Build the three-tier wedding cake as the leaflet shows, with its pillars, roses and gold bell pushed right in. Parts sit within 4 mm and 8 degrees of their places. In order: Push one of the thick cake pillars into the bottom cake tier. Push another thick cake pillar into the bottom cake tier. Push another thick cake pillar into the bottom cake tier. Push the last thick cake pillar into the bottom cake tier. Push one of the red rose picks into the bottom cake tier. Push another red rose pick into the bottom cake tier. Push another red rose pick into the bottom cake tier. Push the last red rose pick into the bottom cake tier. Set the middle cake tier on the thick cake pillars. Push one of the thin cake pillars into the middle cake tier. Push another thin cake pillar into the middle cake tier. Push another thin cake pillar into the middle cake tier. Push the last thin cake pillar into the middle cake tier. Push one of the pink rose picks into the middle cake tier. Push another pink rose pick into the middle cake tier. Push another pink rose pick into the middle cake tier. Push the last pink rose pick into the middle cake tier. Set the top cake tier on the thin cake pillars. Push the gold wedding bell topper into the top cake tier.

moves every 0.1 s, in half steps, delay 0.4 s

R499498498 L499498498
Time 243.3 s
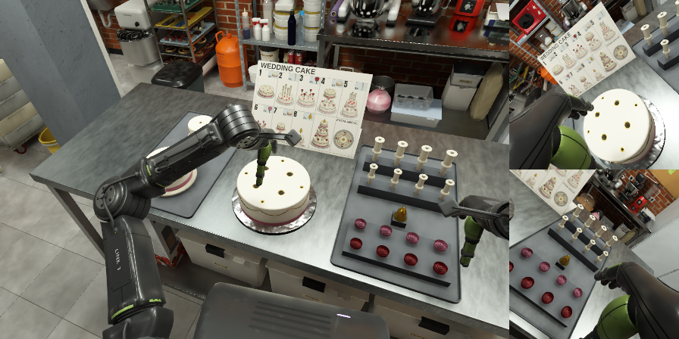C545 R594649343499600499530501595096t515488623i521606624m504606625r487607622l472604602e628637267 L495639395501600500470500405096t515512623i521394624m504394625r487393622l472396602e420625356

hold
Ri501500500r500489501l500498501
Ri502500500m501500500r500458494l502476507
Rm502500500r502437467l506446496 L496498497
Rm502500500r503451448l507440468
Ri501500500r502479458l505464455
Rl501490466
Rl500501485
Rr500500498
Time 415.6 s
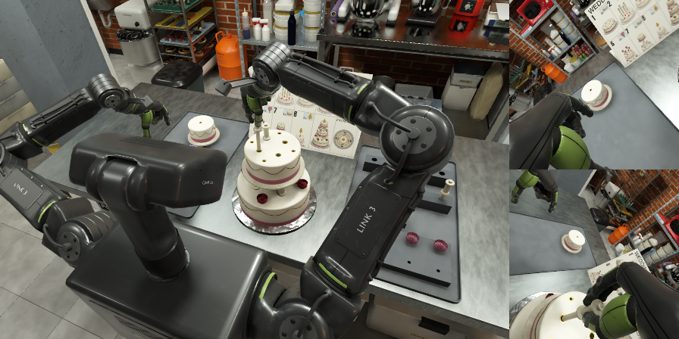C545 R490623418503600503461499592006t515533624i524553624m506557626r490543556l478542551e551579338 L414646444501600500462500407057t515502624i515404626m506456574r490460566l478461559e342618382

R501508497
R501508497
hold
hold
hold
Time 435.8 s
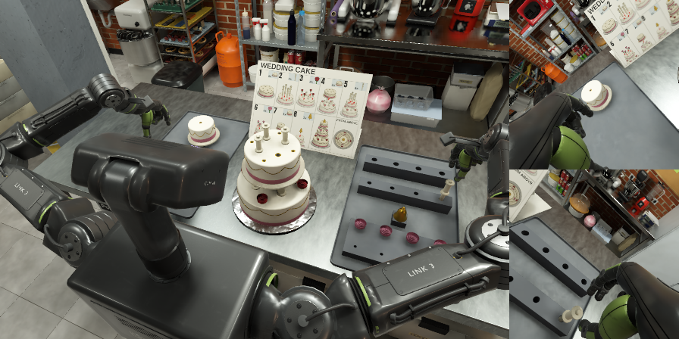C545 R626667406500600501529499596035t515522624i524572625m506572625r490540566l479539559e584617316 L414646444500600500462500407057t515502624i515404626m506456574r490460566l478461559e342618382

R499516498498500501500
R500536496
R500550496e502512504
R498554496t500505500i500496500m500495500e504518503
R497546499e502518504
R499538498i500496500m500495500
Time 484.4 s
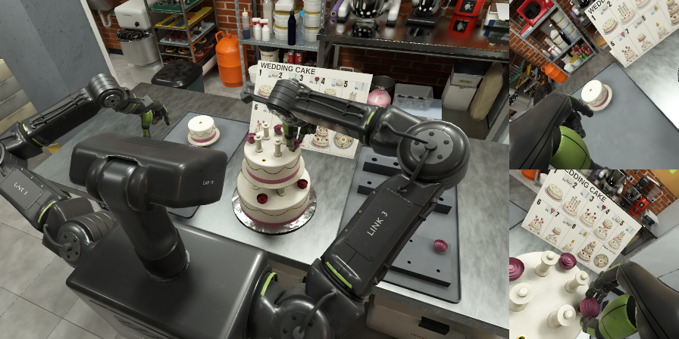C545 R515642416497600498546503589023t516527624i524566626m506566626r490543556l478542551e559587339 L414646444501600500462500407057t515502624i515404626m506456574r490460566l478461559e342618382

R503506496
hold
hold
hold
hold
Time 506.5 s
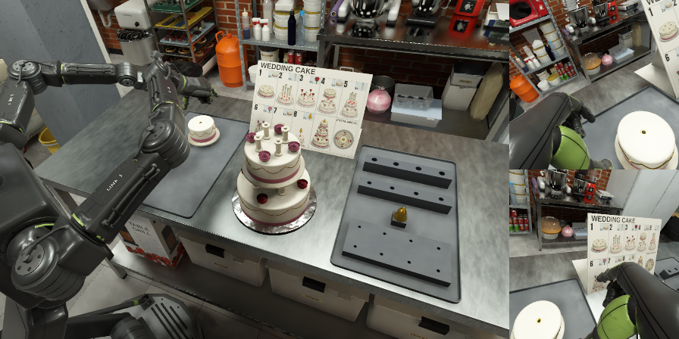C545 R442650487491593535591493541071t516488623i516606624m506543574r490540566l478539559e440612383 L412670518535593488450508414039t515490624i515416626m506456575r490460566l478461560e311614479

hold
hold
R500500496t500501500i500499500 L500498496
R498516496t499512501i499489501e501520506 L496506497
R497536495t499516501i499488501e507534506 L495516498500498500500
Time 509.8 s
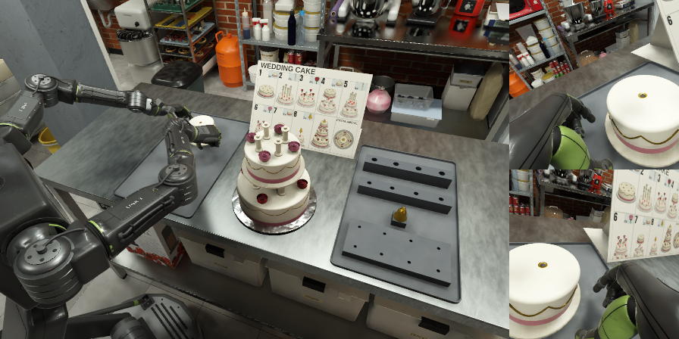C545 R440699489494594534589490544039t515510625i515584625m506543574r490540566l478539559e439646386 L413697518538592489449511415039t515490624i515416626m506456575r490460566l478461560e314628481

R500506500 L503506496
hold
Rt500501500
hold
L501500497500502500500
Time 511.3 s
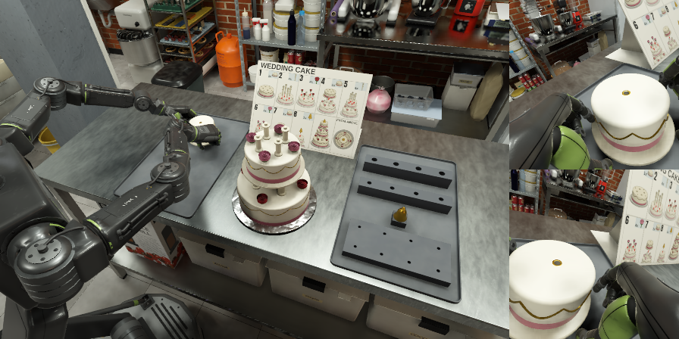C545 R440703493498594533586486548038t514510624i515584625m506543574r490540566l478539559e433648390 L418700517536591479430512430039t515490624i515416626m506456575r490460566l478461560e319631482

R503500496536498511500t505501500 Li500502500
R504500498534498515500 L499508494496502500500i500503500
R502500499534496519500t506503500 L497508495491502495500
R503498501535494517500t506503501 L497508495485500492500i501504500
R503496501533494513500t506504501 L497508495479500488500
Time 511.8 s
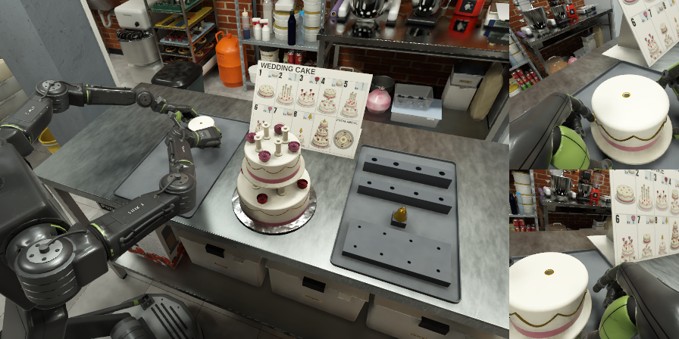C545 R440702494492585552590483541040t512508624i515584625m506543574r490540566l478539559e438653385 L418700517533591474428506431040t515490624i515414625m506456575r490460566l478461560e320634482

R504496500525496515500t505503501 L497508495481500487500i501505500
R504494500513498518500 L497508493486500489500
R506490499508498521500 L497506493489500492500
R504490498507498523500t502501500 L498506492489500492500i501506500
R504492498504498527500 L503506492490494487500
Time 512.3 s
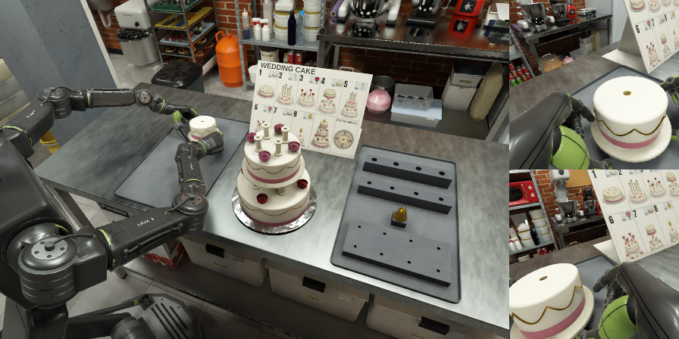C545 R440702495478564573590485541038t516510625i515584625m506543574r490540566l478539559e444663376 L418700518541584464428505430040t515490624i515414625m506456575r490460566l478461560e318640481

R504490500504500531500t501500499e505488502 L507506492490488483500i501506500
R504490500504502522500t500499499 L513504498490490485500
L518504505490494487500
R500500496499502503500t500498500 L512500503489490492500
R501500497497502504500t500498500 L499496498488484494500
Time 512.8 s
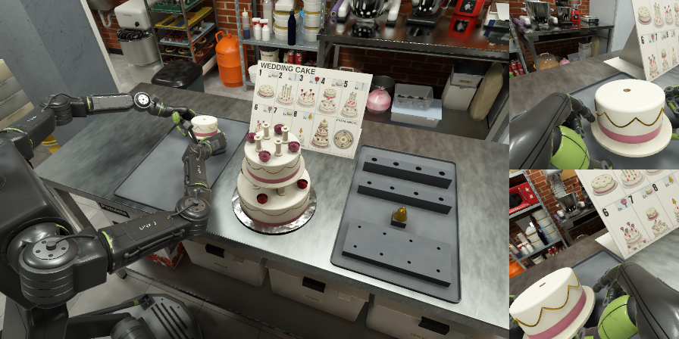C545 R441700496464553577591502542036t517512625i515584625m506543574r490540566l478539559e445665374 L419701518552575459432507427039t515490624i515416625m506456575r490460566l478461560e316647480

R498500496498502505500 L492494497489480496500i499500500
R498500496498502505500 L492494497489480496500i499497500
R498502496494502507500 L493494499486482498500i499496500
R501500497491500509500 L496496500483484501500
R501500497489500510500t500500501 L498496501481486502500e512478506
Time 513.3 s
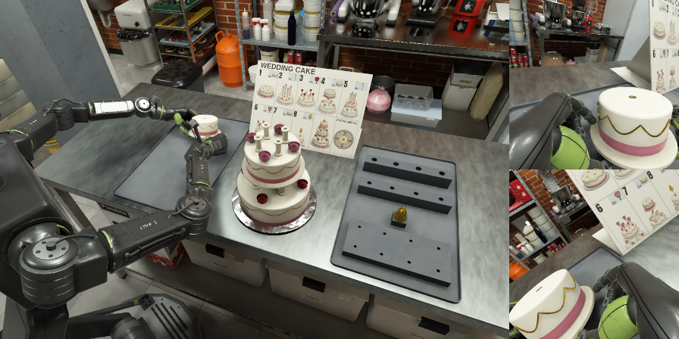C545 R442700497461550577591510540039t515510624i515584625m506543574r490540566l478539559e446664374 L421701519563565458441505419037t515490624i516420625m506456575r490460566l478461560e316651479

R501500497489502510500 L498496501479488501500
R501502497486500507500 L500494500476490509500
R501502497483500506500t500501500 L501496497475492516500
R500500496486500504500 L501496497483496515500t502500500
hold
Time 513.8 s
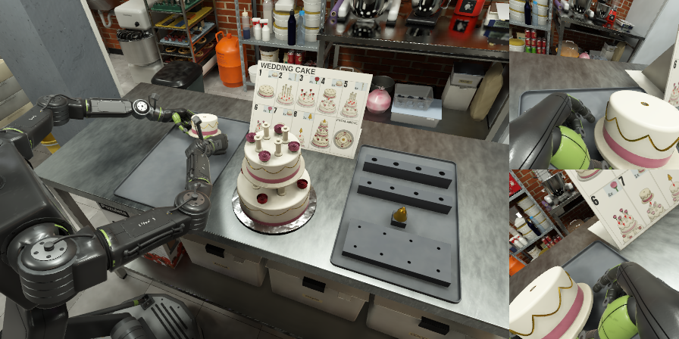C545 R442701497458551575590520538039t515509624i515584625m506543574r490540566l478539559e446661375 L420701520570559459455492411039t514491624i515416625m506456575r490460566l478461560e314646480

Lt502499500
Lt502499500
hold
R499498498497494499500 L502498495503506501500
R500498500495484498500 L505500491506514504500
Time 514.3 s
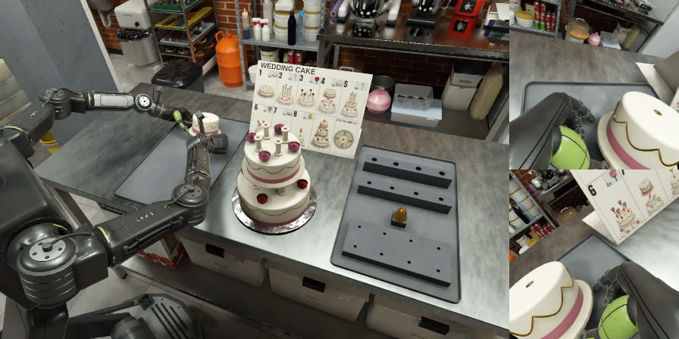C545 R442702496456557569590527535039t515510625i515584625m506543574r490540566l478539559e445657378 L420701520567558453460475412039t514491624i515416625m506456575r490460566l478461560e318640481

R500498500495480498500 L506500490509520505500
R502500499496480497500t501501499 L510502489509522505500
R500498500497476499500 L512502488506524504500
R498498505500472500500 L513500490503528501500
R497496504511480499500t501499500 L510498493496522495500t502499500
R497492499525492497500e511516486 L507496492492510488500
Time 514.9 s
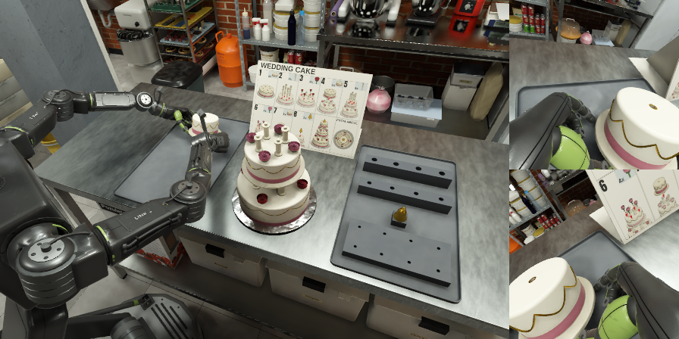C545 R441702497449560562586527544038t515510625i515583625m506543574r490540566l478539559e444655380 L421701519560562450451479415039t515490624i515416625m506456575r490460566l478461560e320642481

R496488497530498497500 L504494489491502482500i501499501e498540492
R495486494526500499500t500500501 L500488491495498476500t501500500e487548491
R492486493523500498500 L498486492496498473500i502501501e488550488
R491486495522500496500 L499486494495498471500t500499500i502499500e493548486
R493490494515500499500i502498501 L499488494497498479500t500492500i502507500m500500499r500500499l501500499e500536491
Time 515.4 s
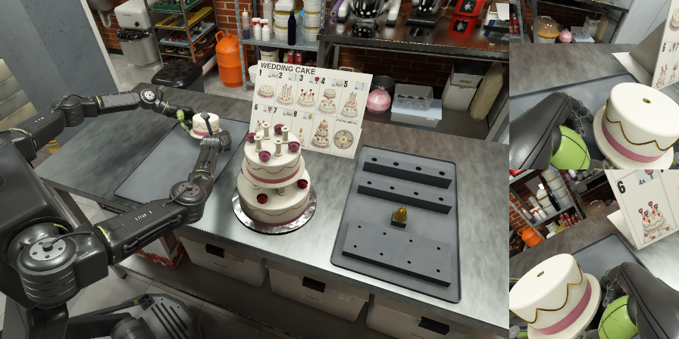C545 R442702498441555560578519559039t516510624i514585625m506543574r490540566l479539559e443657380 L422701519554559441438481424039t516490624i514416625m506456575r490460566l478461560e326648480

Rt500502500i501496501 Lt501484499i502515499m500500497r500500497l501500497
Rt501506500i501491500m501500498r500500499l500500499 Lt502477497i502523498
Rt501511499i501487499m501500497r500500497l501500497 Lt502486498i502517498m500500497r500500497l501500497
R494494496502500499500t501508499i501491499m500500497 L502494495499500498500t501501500i500501500m500500497r500500497l501500497
R494490492509500500500t501507499i501493499m500500497r500500497l501501497 L498486492501496488500t500510502i499492501m500500497r500500497
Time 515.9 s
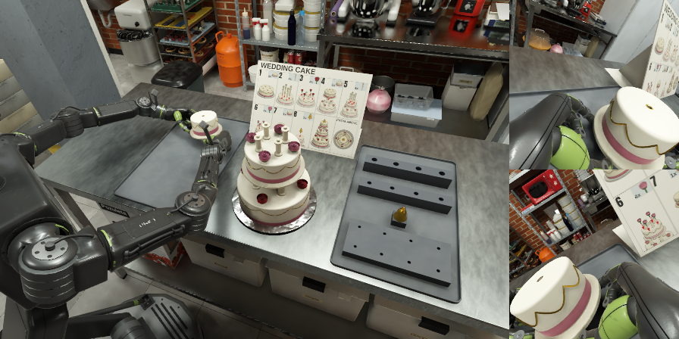C545 R442700498442545568579508561040t514509625i515585625m506543574r490540566l478539559e446662375 L422699519566546440437491423036t514487624i515416626m506456574r490460566l479461559e321659477

R492484488519498502500m500500497r500500497 L496474486502494477500t500511502i499490501m500500497r500500497l500500498
R493478486520496499500t500503500i500497500m500500497l500500498 L496468482502490477500t501509501i500492501m500500497r500499498l500499499e466534485
R497472484517496499500r500501498l500500499 L498468477503486483500t501506500i500495500e462532485
R491468486511498499500t501501500r500501499 L499468474500486491500t501505500i500496500m500500501r499498501l500499501e462516489
R490466489506504499500m500500501r500501501l500500501 L499466474499488498500r499499502l500500502e468498498
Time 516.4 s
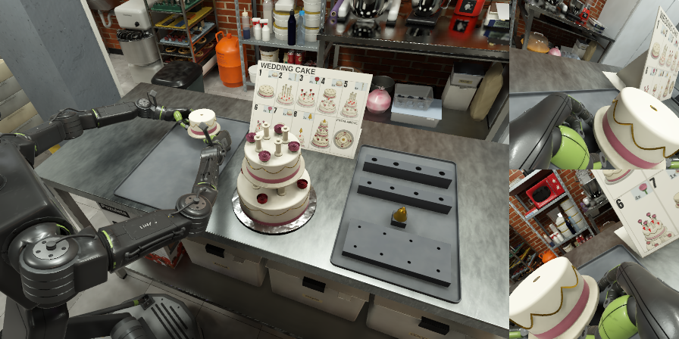C545 R441699498442541570579506562025t515518624i515574625m506543570r490540562l479540556e446663374 L422697518570542442437496422022t514478624i515427625m506456569r490460561l480461555e320660477

R495466489m500500502r500500502l500500502 L498466481i500498500m500500503r500500502
R498468487501498497500i501499500m500500503r500500502 L495466489500502500500t502502500i500499500m500500503r500500502l500501502
R499456489t501501500r500500502l501500502 L496458495r500500502
R502444490500498500500m500500502 L500444496500504500500i500499500m500500502l500500502
R507426486r500500501 L506426488r500500501
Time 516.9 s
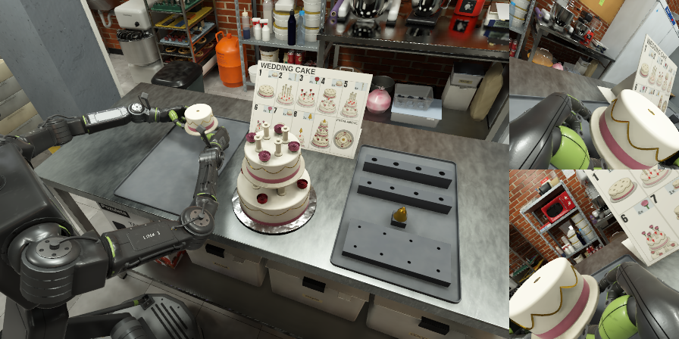C545 R440691496442534574578498562024t514519624i515574625m506543568r490541561l479540555e446670369 L422689513579535450446502416034t513487624i515419625m506456568r490459561l479460555e308665474

R510412480t501500500m500500501r500500501l500499501 L511412481r500500501
R517408470m500500501 L517406474m500500501
R522410463 L524410466500502500500e507444514
R529414458500502500500i500500501 L532416460
R533420453 L536420454
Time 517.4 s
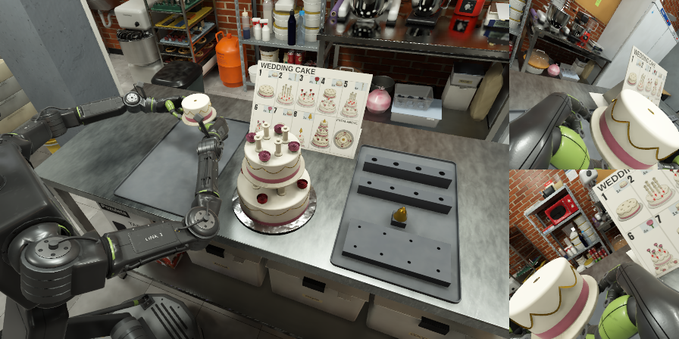C545 R441677494441534573577498563024t515519624i515574625m506543571r490541563l479540557e450668367 L422675511578535448444502417036t514488624i515418625m506456572r490459563l478460558e306658476

R537428447 L539426448r500501501
R541428443502500499500t500501500m500500501 L542428444
R544434439i500498499r500500501 L547432440500502500500
R545440436e530464452 L548438437e540442501
R546444434500502500500e529464449 L549442435
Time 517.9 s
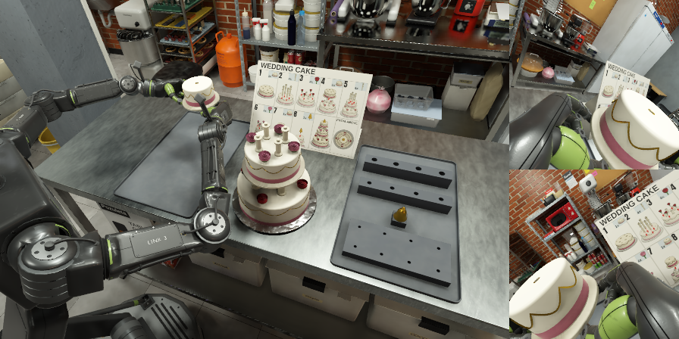C545 R449655484442534574578498562025t515518624i515575626m506543572r490541564l479539558e459659359 L430652502578535447443502418037t514489624i515418625m506456572r490459564l478460558e307643480

R548446433 L551444434
R550446432 L551446434498502501500
R548448433 L551448434
R548448433 L551448434
R548450433500502500500 L551446434
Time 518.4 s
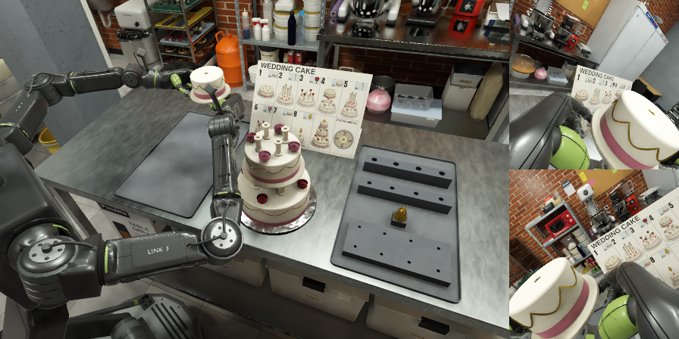C545 R461639467443534575579498561025t515518624i515574625m506543573r490540565l479539558e468650346 L443636486577535447442503418037t514489624i515418625m506456572r490460565l478460558e315627481

R548448433 L551448434500502500500e562474486
R548446433t500496501i500503501 L551446434e562470482
R549448435t500501500i500499500 L551448434l501501501e567470477
R549450435500502500500t500498500i500503500m500500501r500500501l500500502 L551450434e565470474
R548450433t500493500i501510500 L551450436e565470469
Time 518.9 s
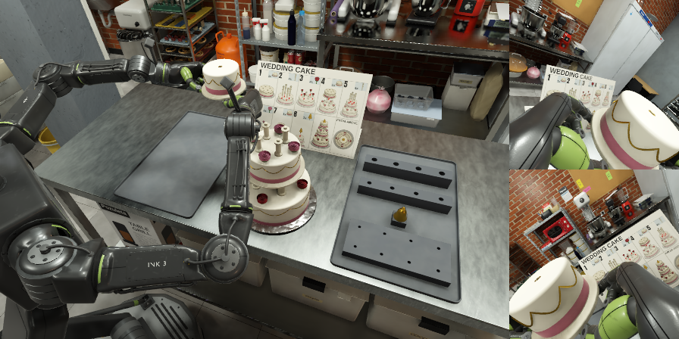C545 R474627452443534575579498561025t515519624i515574625m506543573r490540565l479539558e472644332 L456624471576535446441502419037t514489624i515418625m506456572r490460565l478460558e329618479

R542460440i501512500l500500501 L543458442e557476471
R522478467i501509500 L522478467e532488483
Ri501505500
Ri502502500 L492498506499502498500
Ri502500500
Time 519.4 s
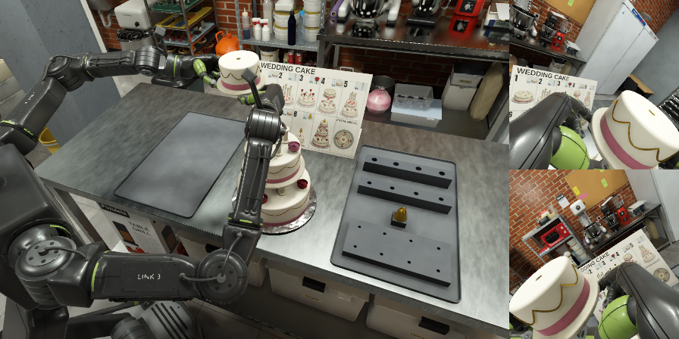C545 R490613432444534576580498559034t515513624i514582625m506543574r490540566l479539560e473639321 L472610451576535445440502420037t514489624i515417625m506456572r490460565l479461559e345609473

Ri501498500
Ri501497500 L497496495
hold
R498494496i500497500 L497494495
R502490495 L500492491
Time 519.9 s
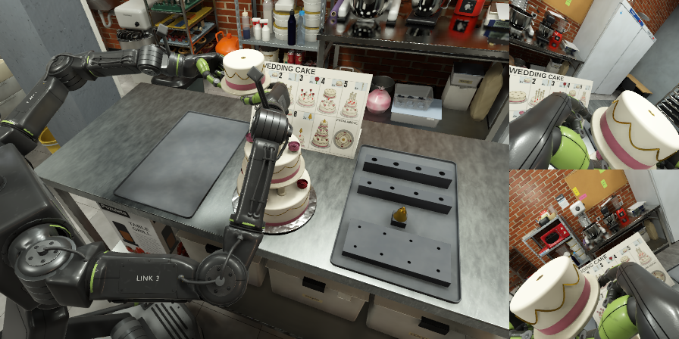C545 R491611430444534576580498560041t515510625i515588625m506543574r490540566l479539560e473638320 L474609449576534444440502420037t514489624i515417625m506456572r490460565l479461559e349608471

R514484478499500498500i500497500 L514486473
R534480451 L535482448
R549492430 L551492429500502500500e563492461
R553518426500502500500 L554516428e563502461
R543546442i501498501 L545546441e553524472
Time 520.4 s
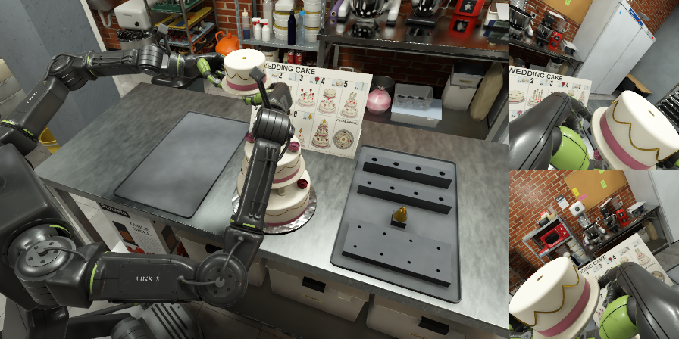C545 R493611429444534576580498560039t515510625i515585625m506543574r490540566l479539560e473638319 L475608448575534444440502420037t514489624i515417625m506456572r490460565l479461559e350608471

R527566463 L528568462500500500500e540540486
R513574481 L513576481e525550497
R503568492 L502570490e519552502
R498554496t501500500 L497556495e514544502
R496538495 L497538495e509532500
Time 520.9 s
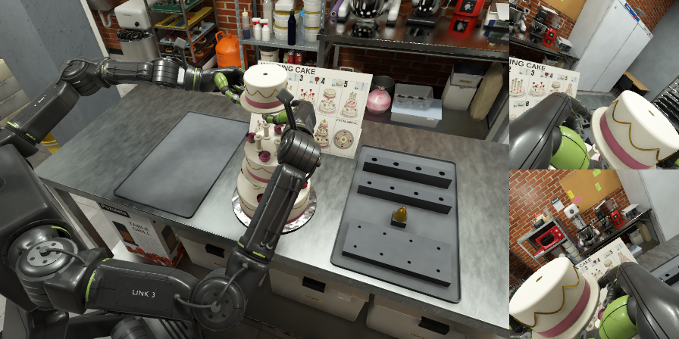C545 R506616412445534577581499558039t514510625i515584625m506543574r490540566l479539560e472640311 L488613431575535443439502421037t514489624i515417625m506456572r490460565l479461559e364608463

R496522495 L496522495e508520498
Rt501501500 L496506497e505508497
Le503498496
R495496503
Ri501500499
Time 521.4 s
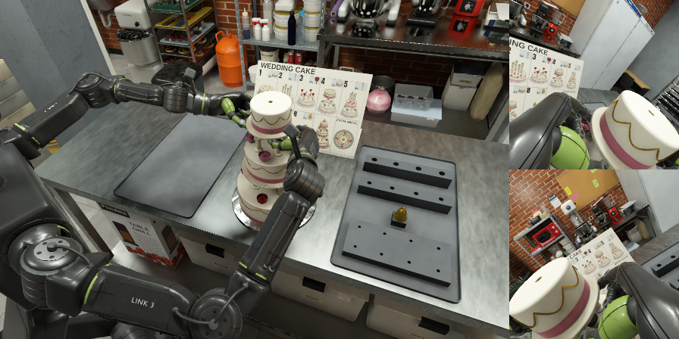C545 R508631410445534576581499559039t515509625i515583626m506543574r490540566l479539560e470647305 L490628429575534443439502421037t514489624i515417625m506456572r490460565l479461559e367620464

hold
L496498500
R495498504500502500500 L495500504500502500500
R495500509 L495502509
R494500512499502498500 L497500512499502498500
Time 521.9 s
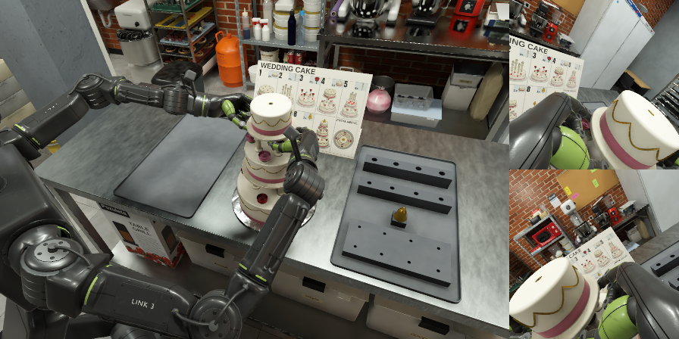C545 R508632410445534576581499559038t515510624i515583625m506543574r490540566l479539560e470648305 L490630429575534443439502421037t514489624i515417625m506456572r490460565l479461559e367621464

R494498510 L496500511
Ri500500501 L496500506
R496496500 L496498500
hold
Rt501500499
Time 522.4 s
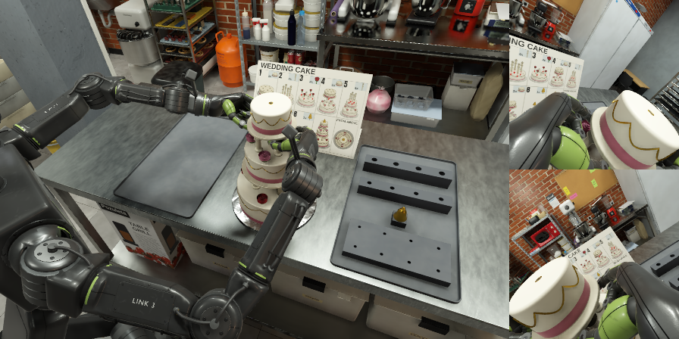C545 R507633412446535577582499558038t515510624i515584625m506543574r490540566l479539560e470648306 L490630431574534442438502422037t514489624i515417625m506456572r490460565l479461559e367621464

hold
hold
Ri501499500 L494496501
hold
Rt501499501i501499500 L494496501t501500500
R496496500
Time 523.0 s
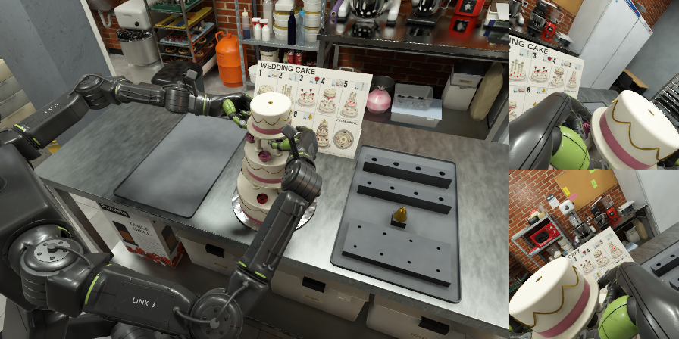C545 R507633412447535577582499557038t515510624i515584626m506543574r490540566l479539560e470648306 L490631432574534442438502422037t514489624i514417625m506456572r490460565l479461559e366621464

Rt500500501
hold
R496500500 L496502500
R497508499i500499500 L496508497
R497510499 L496510497498498501500
R498506501 L496506497
R496500502500498500500 L493502499
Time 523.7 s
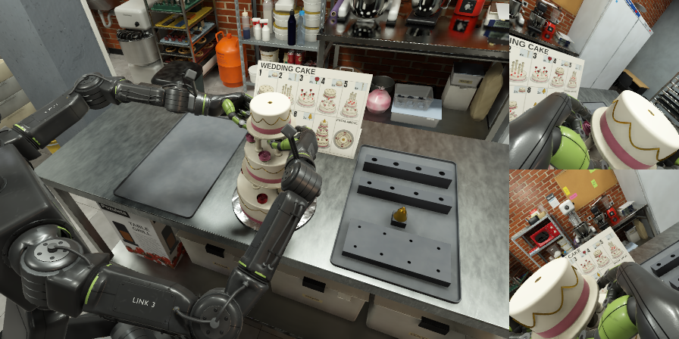C545 R507633412446535577582499558039t515509625i515584626m506543574r490540566l479539560e470648306 L490631432574534442438502422037t514489624i515417625m506456572r490460565l479461559e366621465

R494498501i500500499 L491498500
R493496499t501501499 L493498499
R493498494499502498500 L496498497500502500500
R497498495 L498498496
R501498497500500500500i501501500 L499498498
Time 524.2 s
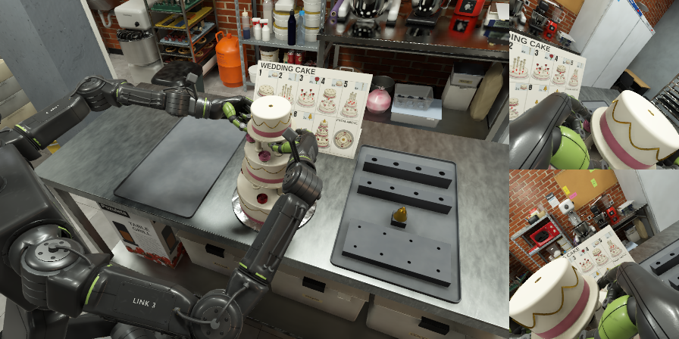C545 R508636412446535577582499558039t515509625i515583626m506543574r490540566l479539560e470649306 L490633432574534442439501421037t514489624i514417625m506456572r490460565l479461559e366624465

R502498504i501501501 L500500500500498500500
R498498505500498500500 L497500504
R494498505t500500501 L494498505
R489496501502502499500 L493496503499502498500
R488496497 L491498500
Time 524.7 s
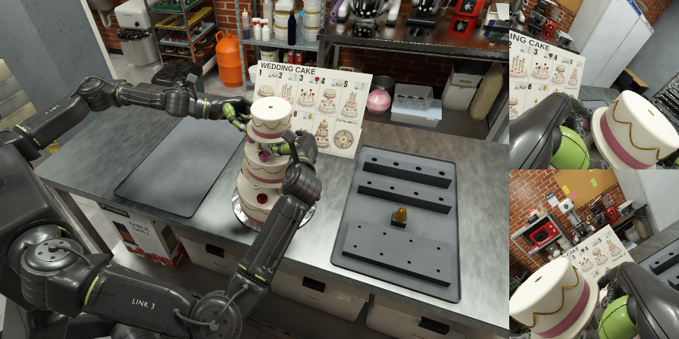C545 R508636412446535577582499558038t515510624i515583625m506543574r490540566l479539560e470650305 L490633431574534442438501422037t514489624i515417625m506456572r490460565l479461559e367624465

R493498494500500500500 L492498493502500499500
R498498496499498498500i500499500 L496498491500498500500
R502500499 L500500496500498500500
R500498500500500500500t501500500 L501500502500500500500
R496498502500502500500 L500498504500502500500
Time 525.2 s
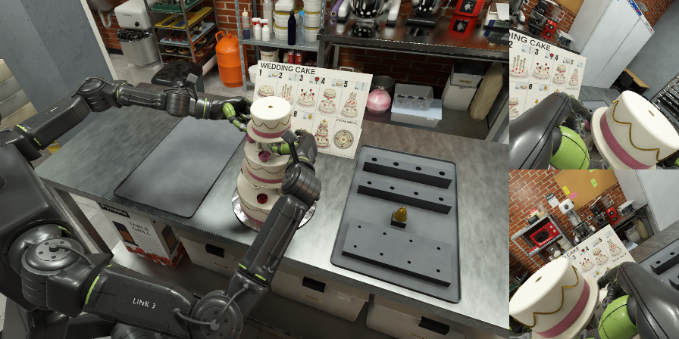C545 R507636413446535577582499558039t515510624i515585625m506543574r490540566l479539560e469650305 L490634432574533442438501422037t514489624i514417625m506456572r490460565l479461559e366624465

R495498503 L495498504
R494498501500500500500 L492498502
R494498501500498500500i501499500 L493500499500498500500
R496500500 L495502498
R498504501i501499500 L497504499500500500500
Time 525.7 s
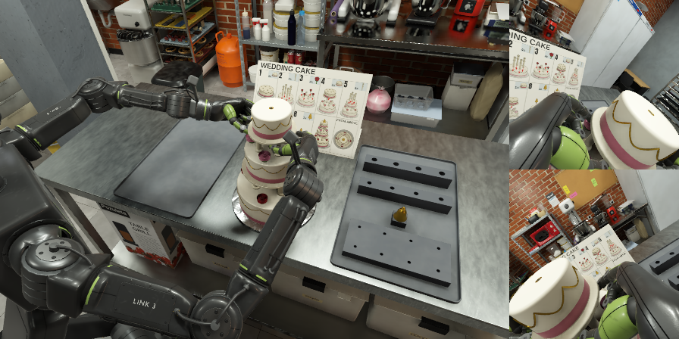C545 R508637412446535577582499558039t515510625i515584625m506543574r490540566l479539560e470650305 L490634432574534442438501421037t514489624i514417625m506456572r490460565l479461559e367625465

R497506499 L497506499
R496506500 L496506500
L496504500t500501500i500499500m500500502r500500501l500500501e505500497
Lt500501500e501492497
Ri499501500e501498502
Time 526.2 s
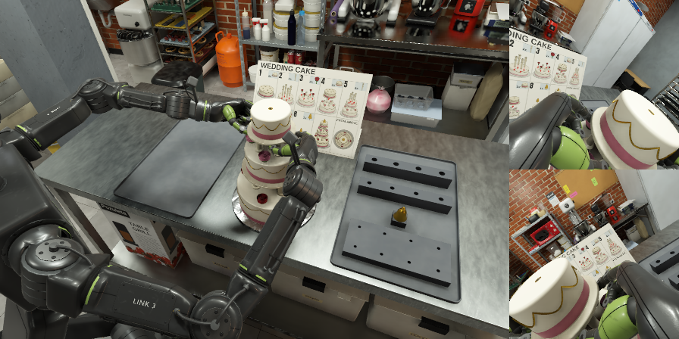C545 R508638412446535576581499558038t515510625i515584625m506543574r490540566l479539560e469651306 L489635432575534443439501421037t514489624i515417625m506456572r490460565l479461559e366626465

hold
hold
hold
hold
hold
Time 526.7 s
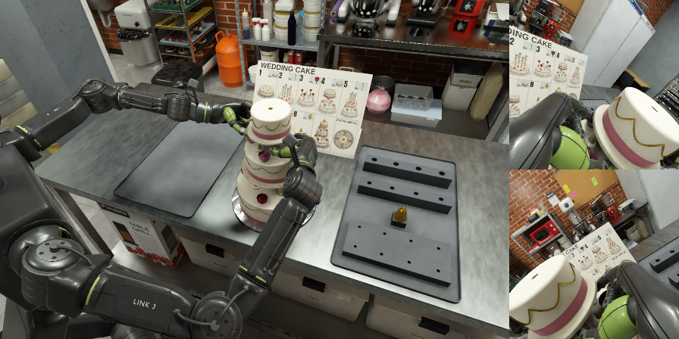C545 R507640412446535576581499558038t515510625i515583625m506543574r490540566l479539560e469651306 L490637432574534442438501421038t515490624i515417625m506456574r490460566l479461560e366626465

R495498503
R493498503
hold
hold
hold
R499498494 L491498504
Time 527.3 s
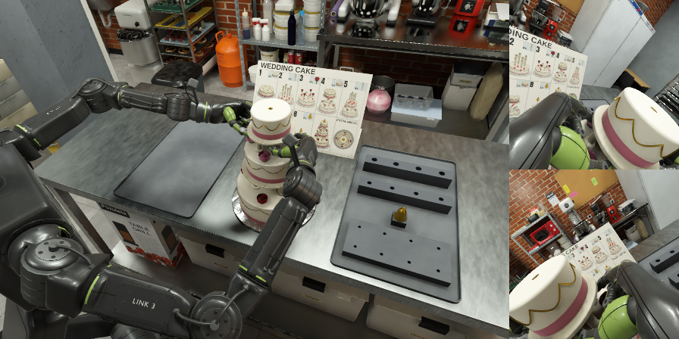C545 R507639413446535576581499558038t516510625i515584625m506543574r490540566l479539560e469650305 L490637432574534442438501421039t515490624i515417625m506456574r490460566l479461560e366625465

R505496487 L485498510
R510496480 L476496516
R516494473 L470494521
R520490464 L462490527
R525484459 L456484530
R525476459 L456474530
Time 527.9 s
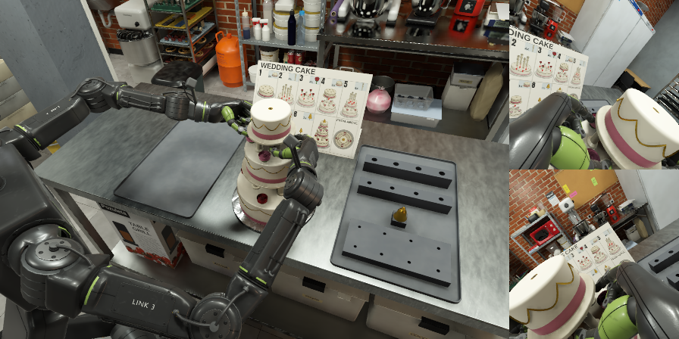C545 R508639411446535576581499558038t516510625i515584625m506543574r490540566l479539560e469650305 L488637433574534442438501421039t515490624i515417625m506456574r490460566l479461560e365625466

R522466463 L462468527
R515464471 L470468521
R509470482 L480472514e484472503
R503482492 L488482508e491478500
R499492498
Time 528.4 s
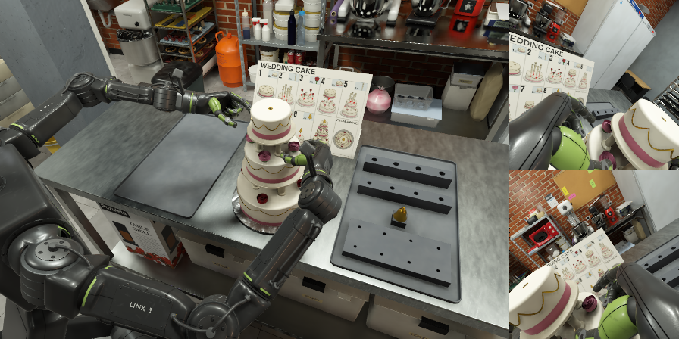C545 R515635401446535576581499558038t516510625i515584625m506543574r490540566l479539560e469649303 L478633441575534443439501421039t515490624i515417625m506456574r490460566l479461560e356624472

hold
hold
hold
Rt499497500i501503500m500500504
Rt499491501i504507501m499504522
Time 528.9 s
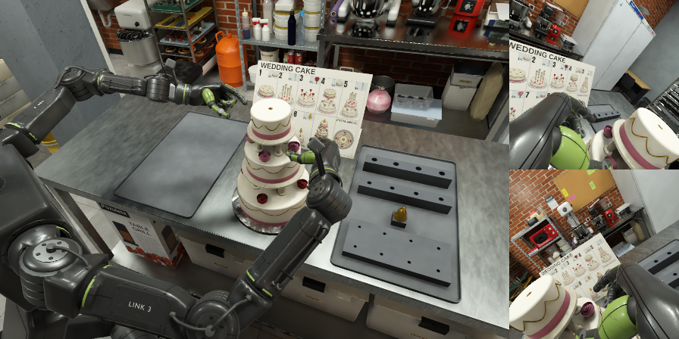C545 R518631398446535577581499558038t516510625i515584625m506543574r490540566l479539560e470646303 L475628443574534442438501421039t515490624i515417625m506456574r490460566l479461560e351619473

R496498500t500488501i505516500m498527543
Rt501487499i505515499m500552543
Rt500487497i505510499m501551525
Rm502534507
Rt500494499i502503499m501517500
hold
